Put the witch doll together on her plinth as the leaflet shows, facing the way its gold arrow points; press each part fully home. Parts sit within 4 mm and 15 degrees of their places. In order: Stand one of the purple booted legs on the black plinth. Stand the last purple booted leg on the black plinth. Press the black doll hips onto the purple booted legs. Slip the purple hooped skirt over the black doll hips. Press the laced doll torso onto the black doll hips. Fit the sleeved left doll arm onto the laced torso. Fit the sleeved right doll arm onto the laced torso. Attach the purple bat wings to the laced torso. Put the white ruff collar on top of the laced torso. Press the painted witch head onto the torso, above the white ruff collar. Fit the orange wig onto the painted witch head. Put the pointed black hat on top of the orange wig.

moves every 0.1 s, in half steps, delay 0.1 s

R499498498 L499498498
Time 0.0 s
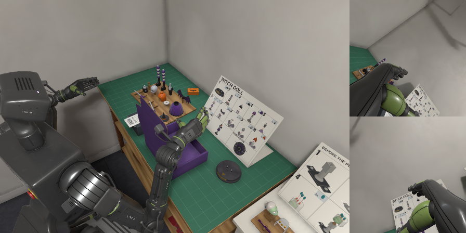C542 R508657425503523597590458507096t515488623i521606624m504606625r487607622l472604602e467724344 L384665492594485470472513405096t515512623i521394624m504394625r487393622l472396602e330730429

R499494498 L499494498
R500482500e500484500 L500482500e500484500
R500468500e497468499 L500468500e502466499
R500454500e500458500 L500456500e500458500
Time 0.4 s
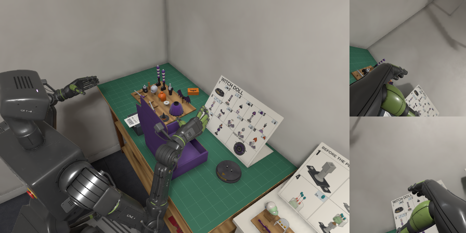C542 R508654425503523597590457507096t515488623i521606624m504606625r487607622l472604602e467722345 L384662492594484470472513405096t515512623i521394624m504394625r487393622l472396602e330729429

R499448498e507454505 L499448498e497456506
R499448498e507454505 L499446498e498456508
R499456498e500458500 L499456498e501458502
R500458500e499460498 L499458498e502460499
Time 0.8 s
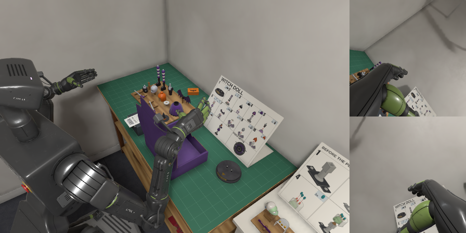C542 R508643425503523597590457507096t515488623i521606624m504606625r487607622l472604602e468712345 L384651492594485470472513405096t515512623i521394624m504394625r487393622l472396602e329719430

R499458498e500460500 L499458498e500460500
R499460498e500462500 L500460500e500460500
R499462498e497462499 L500462500e499462498
R499464498e496462497 L499462498e501462497
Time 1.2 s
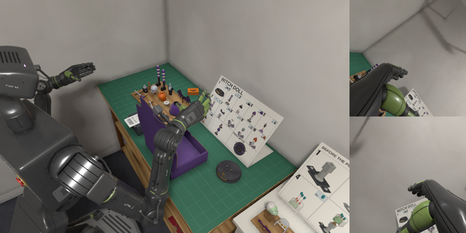C542 R508633425503523597590458507096t515488623i521606624m504606625r487607622l472604602e468701345 L384641492594485470472513405096t515512623i521394624m504394625r487393622l472396602e329708430

R499470498e489468492 L498472497e503464489
Re490482494 L499486498e503478489
hold
hold
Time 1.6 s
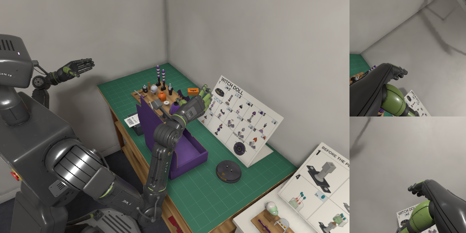C542 R509630425503523597590458507096t515488623i521606624m504606625r487607622l472604602e467697344 L384638492594485470472513405096t515512623i521394624m504394625r487393622l472396602e330703429

hold
hold
L498496497
L501496497
L505492497503502501500
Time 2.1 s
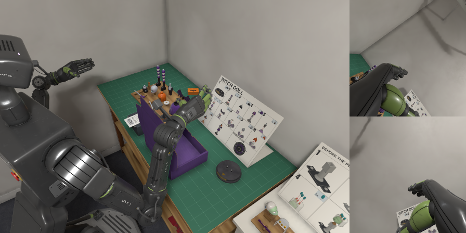C542 R509630425503523597590458507096t515488623i521606624m504606625r487607622l472604602e467697344 L384638492594485470472513405096t515512623i521394624m504394625r487393622l472396602e330703429

L513486495506506503500
L522480494509508504500
L530474492514512504500
L537470488517514506500e496480546
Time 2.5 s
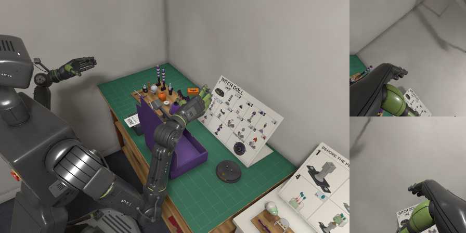C542 R508630425503523597590458507096t515488623i521606624m504606625r487607622l472604602e467697344 L388635491593488465467517407096t515512623i521394624m504394625r487393622l472396602e330702432

L543466487519516510500e492474555
L549464484523516512500e494468563
L551462481526518513500e494462567
L552464478528518517500e493454570
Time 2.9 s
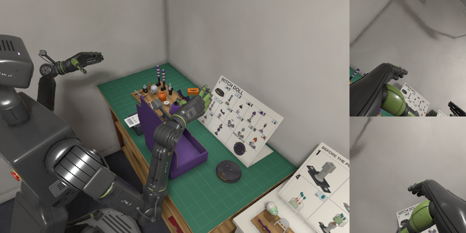C542 R509630425503523597590458507096t515488623i521606624m504606625r487607622l472604602e467697344 L398628488588503452454528416096t515512623i521394624m504394625r487393622l472396602e329697444

L552468478530518520500e491444574
L548472480532516524500e486436574
L543478483533514527500e483428572
L538486490534510529500e478420567
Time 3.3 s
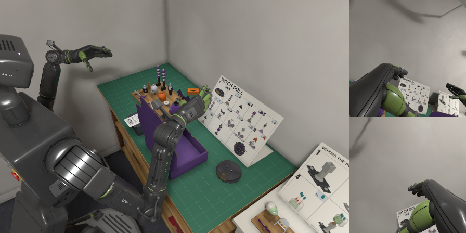C542 R509630425503523597590458507096t515488623i521606624m504606625r487607622l472604602e467697344 L409623483578529445438537431096t515512623i521394624m504394625r487393622l472396602e327685460

L528492500535508531500e471412560
L515498510534504532500e465406552
L502502524535498533500e459404541
L487506537533494534500e455402530
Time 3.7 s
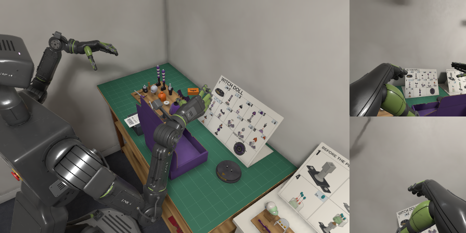C542 R509630425503523597590458507096t515488623i521606624m504606625r487607622l472604602e467697344 L414624485564560453425536444096t515512623i521394624m504394625r487393622l472396602e321666474

L469506552528490534500e448404518
L453506563526484534500e441406505
L433504572525480532500e440412495
L413502578521476529500e435422482
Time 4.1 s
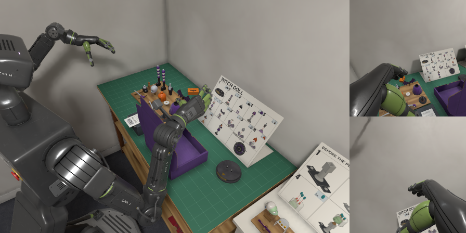C542 R508630425503523597590458507096t515488623i521606624m504606625r487607622l472604602e467697344 L406627498548583473422528444096t515512623i521394624m504394625r487393622l472396602e309644478

L394500580516472528500e431434470
L378500577511470524500e431444463
Re498498501 L365502571506470519500e432456453
R499498498 L356506562504468516500e436470447
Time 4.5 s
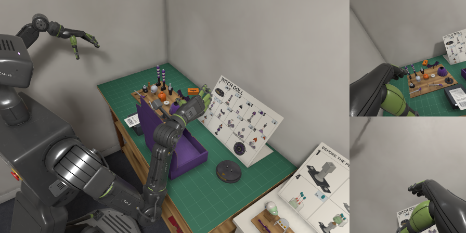C542 R508630425503523597590457507096t515488623i521606624m504606625r487607622l472604602e467697344 L380628517535593491431519431096t515512623i521394624m504394625r487393622l472396602e294629472

L352512551501468513500e441486444
L352518539498470508500e444496444
L355526528495472503500e448504440
Re506504503 L364534514492472502500e455516445
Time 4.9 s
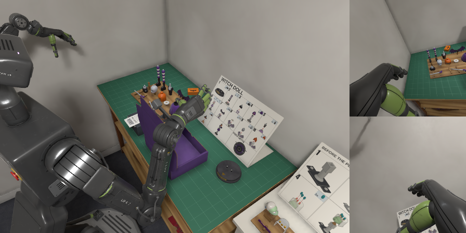C542 R508630425503523597590458507096t515488623i521606624m504606625r487607622l472604602e466697344 L347632528529596498448514416096t515512623i521394624m504394625r487393622l472396602e280625459

Re502500499 L374540504490476499500e463526450
R503498496e498498497 L377550498488476495500e466534448
Re496498497 L397556491488480495500e474534453
L419554486490484494500e480532461
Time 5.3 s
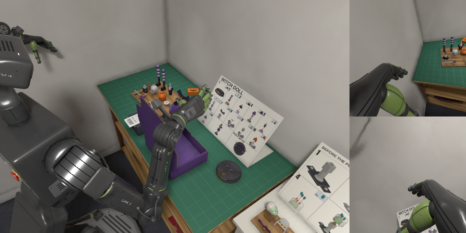C542 R508630425503523597590457507096t515488623i521606624m504606625r487607622l472604602e467697344 L320642529532595495464508407096t515512623i521394624m504394625r487393622l472396602e272630447

L432552485492486493500e484532463
L446548485492490493500e490530474
L460542486492492493500e494528476
L470534487493494495500e497522486
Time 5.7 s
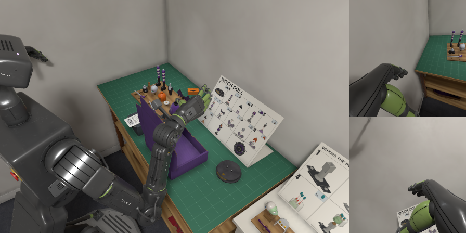C542 R508630425503523597590458507096t515488623i521606624m504606625r487607622l472604602e467697344 L306654526538592492473503404096t515512623i521394624m504394625r487393622l472396602e268637439

L478526489495496496500e497516486
L488518491496498497500e499510494
L494506494e501508497
hold
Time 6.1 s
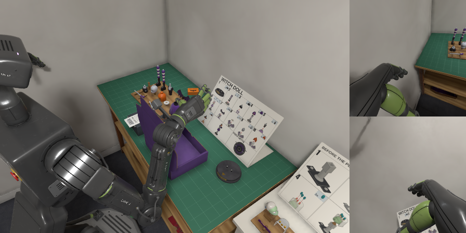C542 R508629425503523597590457507096t515488623i521606624m504606625r487607622l472604602e467697344 L302659525541590490476500403096t515512623i521394624m504394625r487393622l472396602e267641436

hold
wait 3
L503496496
L503494496
L503496496
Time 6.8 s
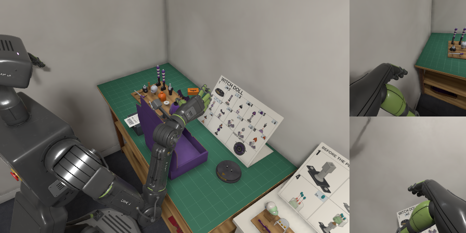C542 R508630425503523597590457507096t515488623i521606624m504606625r487607622l472604602e467697344 L302659524541591490476500403096t515512623i521394624m504394625r487393622l472396602e267642436

hold
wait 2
B501501496
B502503489
B504505479
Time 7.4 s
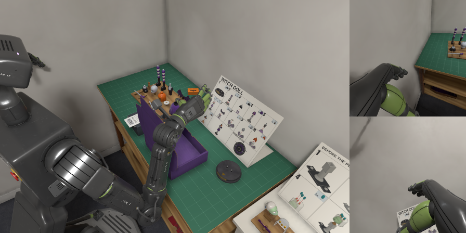C542 R508630425503523597590457507096t515488623i521606624m504606625r487607622l472604602e467697344 L303659525541591489475500403096t515512623i521394624m504394625r487393622l472396602e268642437

B506507470
B508509461
B510512453
B512513446
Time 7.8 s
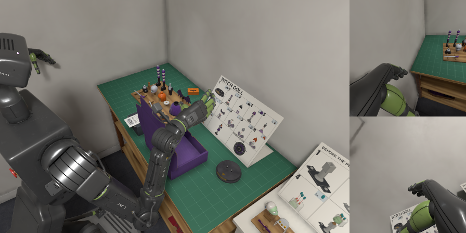C542 R512629417512523597590457499096t515488623i521606624m504606625r487607622l472604602e464697340 L316659534540591486467500406096t515512623i521394624m504394625r487393622l472396602e273642450

B513515440
B514516434
B516517429
B517517425
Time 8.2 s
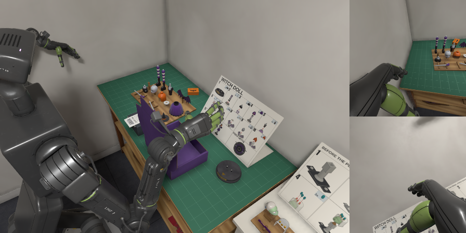C542 R518629400529523593589457483096t515488623i521606624m504606625r487607622l472604602e456697333 L346659551537591479450500413096t515512623i521394624m504394625r487393622l472396602e289642476

B517518422
B517519420
B517519420
B517518421
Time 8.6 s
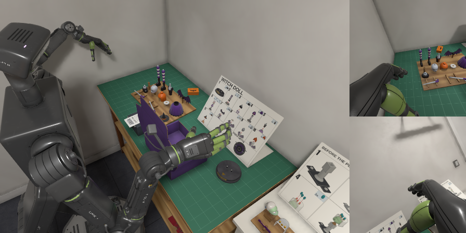C542 R521630377550523583582458462096t515488623i521606624m504606625r487607622l472604602e445697326 L390659564531591471431500428096t515512623i521394624m504394625r487393622l472396602e316642505

B517518423
B517518425
B516517429
B514515434
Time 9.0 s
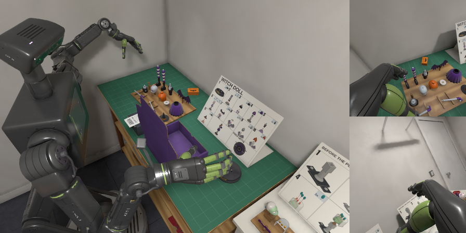C542 R518630353569523569571457444096t515488623i521606624m504606625r487607622l472604602e432697323 L435659567523591464416500446096t515512623i521394624m504394625r487393622l472396602e350642526

B512514440
B511513446
B510511454
B508509462
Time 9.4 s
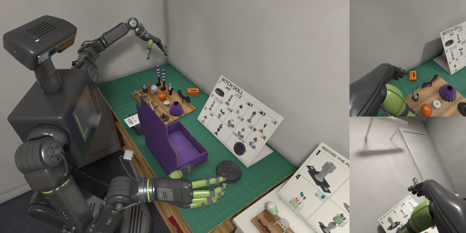C542 R512630336580523555559458431096t515488623i521606624m504606625r487607622l472604602e422697322 L471659561515591461407500463096t515512623i521394624m504394625r487393622l472396602e379642537

B506507471
B504505479
B502503489
hold
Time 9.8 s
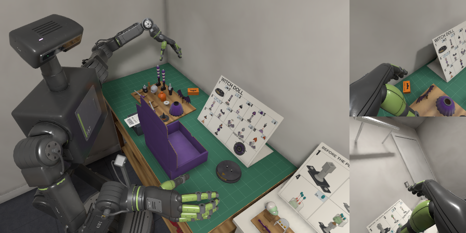C542 R508630327585523547552458426096t515488623i521606624m504606625r487607622l472604602e416697322 L488659555512591459404500472096t515512623i521394624m504394625r487393622l472396602e394642540

hold
hold
hold
hold
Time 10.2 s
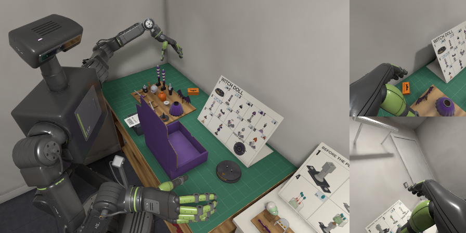C542 R507630327586523546552457426096t515488623i521606624m504606625r487607622l472604602e416697322 L489659555512591459404500472096t515512623i521394624m504394625r487393622l472396602e395642541

hold
Lr500501500
Li501500500m501500500r500518501l500505503
Li502500500r500547490l503533506
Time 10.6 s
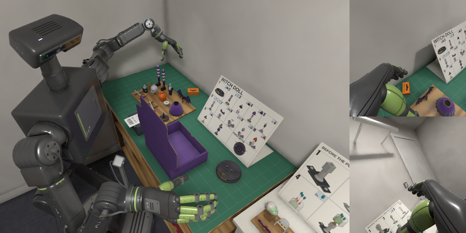C542 R507630327586523546552457426096t515488623i521606624m504606625r487607622l472604602e416697322 L489659555512591459404500472096t515512623i521394624m504394625r487393622l472396602e395642541

Li502500500m502500500r502562461l507560489
Lr503543450l507556460
Lr502517459l502528455
Lr501502481l501504471
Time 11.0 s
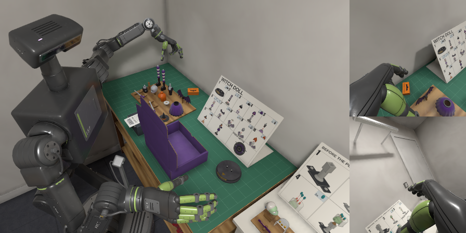C542 R507630327586523546552457426096t515488623i521606624m504606625r487607622l472604602e416697322 L489659555512591459404500472096t515512623i523394624m506394625r489458586l478457590e395642541

Lr500500494l500499492
L496498500t500496501i500506501m500505500r500500497l501500496
R497504499497496506500 L487510518503498501500t500488501i500515501m500512500
R496510505493490513500 L476526543t500488501i501514501m500512500r500500499
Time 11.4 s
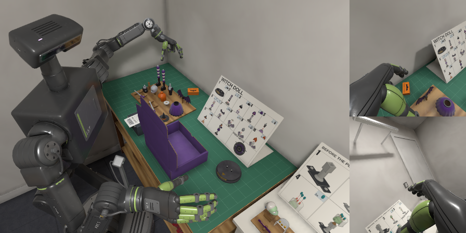C542 R507630327586523546552457426096t515488623i521606624m504606625r487607622l472604602e416697322 L489659555512591459404500472096t515511623i523396625m506395625r490460567l478461562e395642541

R495512507489484518500 L464538563505498502500t500487500i501511500m500512500
R494516510485480522500 L456546577505496502500t500488500i500511500m500512500
R494518510486480524500 L453548584505496502500t500487500i500511500m500512500
R494520510487480526500 L456548582508496502500t500487500i500511500m500512500
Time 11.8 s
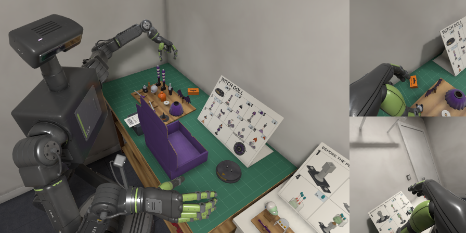C542 R506633329576538553565459436096t515488623i521606624m504606625r487607622l472604602e415692312 L482668568511592462405500470067t515495624i524414626m506411625r490460566l479461560e393643540

R494518510484480525500 L462554572508496502500t500489500i500506500m500512500e508510498
R496518509484480525500 L469560554t500492500i500506500m500505500
R496518509486480524500 L481558527504498500500t500498500m500504500
R497518511486480524500 L495552503t500502500i500501500m500501500
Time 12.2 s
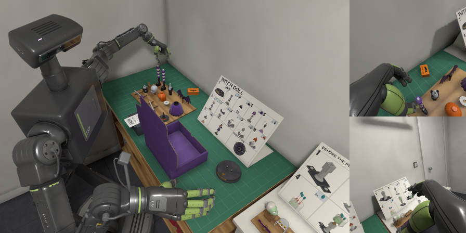C542 R504639332559557558581467451096t515488623i521606624m504606625r487607622l472604602e416683302 L473680584511593466405500468040t515481624i524425626m506425625r490460566l479461560e395644540

R497518511486480524500 L501532493t500494499i499504499m500506499r500499499l500500499
R496518509486482524500 Lt500498500i500501500m500501500r500499500l500499500
R497520511486482524500 Lt500493499i500504499m500503499l500500499
R496520514486480524500 Lt500501500i500499500m500498500r500500501l500500501
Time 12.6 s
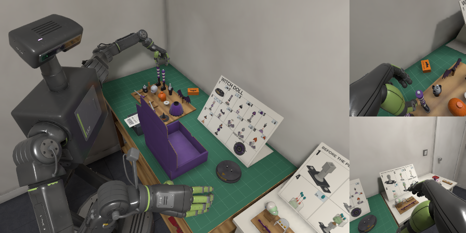C542 R503644335538573558592479467096t515488623i521606624m504606625r487607622l472604602e419675295 L473688585512594468405500468033t515477624i523429625m506429625r490460565l479461559e394646539

R496520514486480524500 Li500499500
R497518511486480524500
R496516509488484520500
R497512506492488514500 Ll500500499
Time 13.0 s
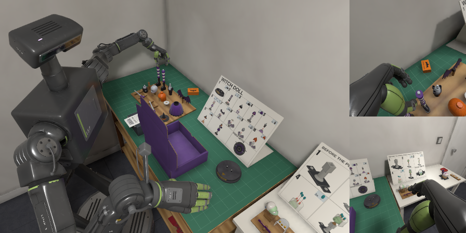C542 R501649338514584553598494483096t515488623i521606624m504606625r487607622l472604602e425667293 L473688585512594468405500467035t515478624i523428625m506428625r490460566l479461560e394646539

R497506504495494507500
hold
hold
hold
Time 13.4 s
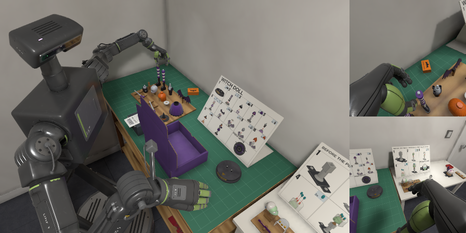C542 R500651339506587550599500489096t515488623i521606624m504606625r487607622l472604602e427665293 L473688585512594468405500467035t515478624i524428625m506427625r490460566l478461559e394646539

hold
R498498497
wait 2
L500512491498504501500
L501528486498508501500
L503534485498508501500
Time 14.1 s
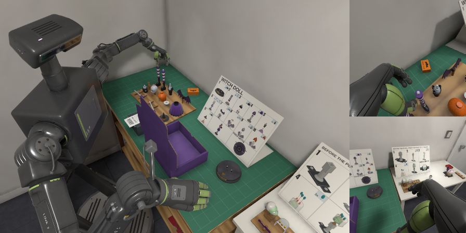C542 R500651339506587550599500488096t515488623i521606624m504606625r487607622l472604602e427665293 L473689584511594467405500469035t515478624i524428625m506427625r490460566l478461559e394647539

L503532485
L501528486500502500500
L500522488
L501512493
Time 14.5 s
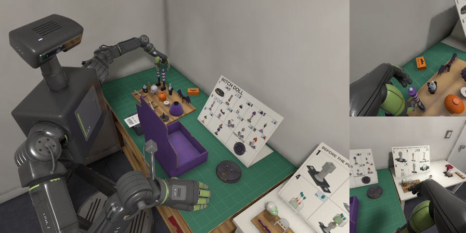C542 R501651339506587550599500488096t515488623i521606624m504606625r487607622l472604602e427665293 L474697581509594466404499472035t515478624i524428625m506427625r490460566l478461559e395649539

hold
hold
Lt500496500i500504500m500504500
hold
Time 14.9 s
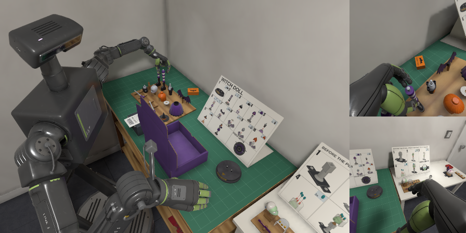C542 R500651339506587550599500488096t515488623i521606624m504606625r487607622l472604602e427665293 L474699580509594466404499472035t515478624i524428625m506427625r490460566l478461559e395649539

Li500504500m500504500
Lt500497500i500504500m500504500
Lt500497500i500504500m500504500
Lt500497500i500504500m500504500
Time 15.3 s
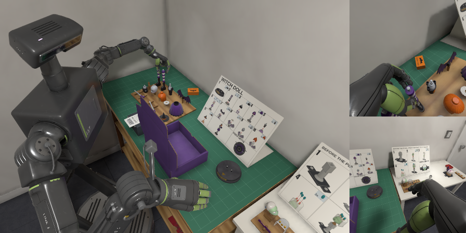C542 R500651339506587550599500488096t515488623i521606624m504606625r487607622l472604602e427665293 L474699581509594466404499472025t515473624i524434625m506433625r490460566l478461559e394649539

Lt500497500i500504500m500504500
Lt500497500i500505500m500504500
Lt500496500i500505500m500504500
Li500505500m500504500
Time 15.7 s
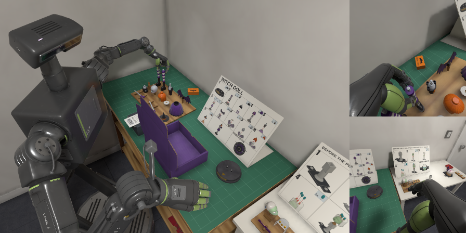C542 R500651339506587550599500488096t515488623i521606624m504606625r487607622l472604602e427665293 L474699581509594466404499472016t515470624i524439625m506438625r490460566l478461559e394649539

Lt500501500i500500499m500504500
Li500499499m500504500
Lt500501500i500499500m500505500
Lt500494499i500503500m500500499
